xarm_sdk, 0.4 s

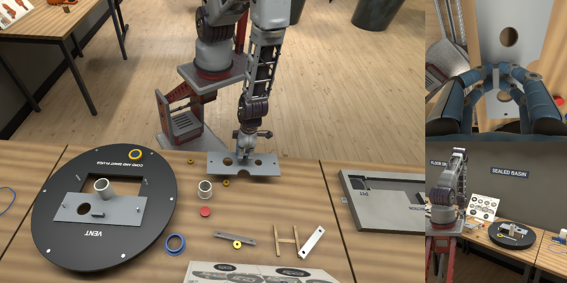R 546 -81 89, 0 0 -100, 85 -52 0, 5, tips 18 -11 145, 18 10 146, -18 10 146, -18 -11 145. Base. Camera 968 -509 836, -55 36 -75, 52 85 3
arm.set_servo_cartesian([546.2, -80.9, 88.6, -179.9, -0.1, 58.4])
arm.set_gripper_position(33)
arm.move_thumb(18.3, -10.9, 145.5)
arm.move_index(18.4, 10.0, 146.1)
arm.move_middle(-18.4, 9.6, 146.3)
arm.move_ring(-18.4, -11.3, 145.5)
base.move(0.0, 0.0, 0.0)

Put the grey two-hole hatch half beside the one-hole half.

arm.set_servo_cartesian([499.7, -185.2, 102.5, -179.9, 0.0, 54.3])
arm.set_gripper_position(0)
arm.move_thumb(18.2, 19.8, 125.8)
arm.move_index(18.4, -32.5, 113.9)
arm.move_middle(-18.4, -33.2, 112.7)
arm.move_ring(-18.4, 31.1, 113.9)
